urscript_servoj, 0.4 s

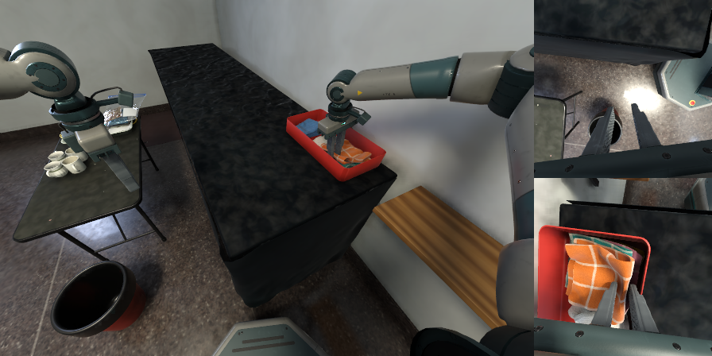R joints 109 38 -120 90 -85 77 27, 684 -320 60, 7 -18 -98, -36 91 -20, 24. L joints 129 54 -123 119 109 -80 4, 505 309 161, 0 0 -100, -80 -60 0, 34. Torso joints 546. Base. Head -6 46. Camera 135 -8 522, 69 -7 -72, -10 -100 0
servoj([1.9009, 0.6624, -2.1006, 1.5686, -1.4892, 1.3430, 0.4649]) # right
rq_move(207) # right
servoj([2.2512, 0.9473, -2.1400, 2.0807, 1.9048, -1.3990, 0.0633]) # left
rq_move(188) # left
set_torso([0.546])
set_base([0.000, 0.000, 0.0000])
set_head([-0.0992, 0.7987])

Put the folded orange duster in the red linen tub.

servoj([1.8921, 0.6880, -2.0640, 1.5277, -1.4180, 1.3446, 0.3908]) # right
rq_move(199) # right
set_base([0.000, 0.000, -0.0004])
